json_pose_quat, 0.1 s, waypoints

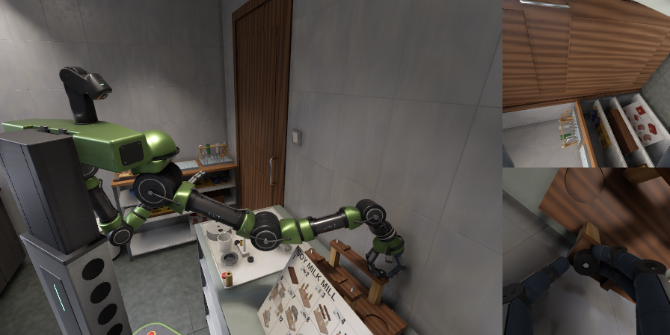R 384 -896 172, 0 -1 -100, -11 99 -1, 28, tips 0 -28 145, 12 15 146, -12 20 146. L 598 58 191, 90 -28 -33, -30 14 -94, 126, tips 0 103 127, 12 -102 129, -12 -102 129. Base. Camera -381 -786 805, 83 43 -36, 46 -89 -1
{"right": {"position": [0.384, -0.896, 0.172], "rotation": [0.000, 0.055, -0.998, 0.003], "gripper": 0.028, "thumb": [0.000, -0.028, 0.145], "index": [0.012, 0.015, 0.146], "middle": [-0.012, 0.020, 0.146]}, "left": {"position": [0.598, 0.058, 0.191], "rotation": [0.352, -0.469, 0.667, -0.461], "gripper": 0.126, "thumb": [0.000, 0.103, 0.127], "index": [0.012, -0.102, 0.129], "middle": [-0.012, -0.102, 0.129]}, "base": [0.000, 0.000, 0.000]}

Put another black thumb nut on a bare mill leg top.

{"right": {"position": [0.384, -0.896, 0.171], "rotation": [0.001, 0.049, -0.999, -0.001], "gripper": 0.012, "thumb": [0.000, -0.012, 0.140], "index": [0.012, 0.004, 0.142], "middle": [-0.012, 0.008, 0.142]}, "left": {"position": [0.598, 0.057, 0.191]}, "base": [0.000, 0.001, 0.000]}
